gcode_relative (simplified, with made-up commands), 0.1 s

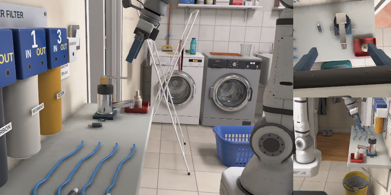R 475 -172 212, 40 -2 -92, -6 -100 -1, 110. Camera 424 739 311, 0 -97 -25, -100 -1 3

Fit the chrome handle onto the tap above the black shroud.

M2
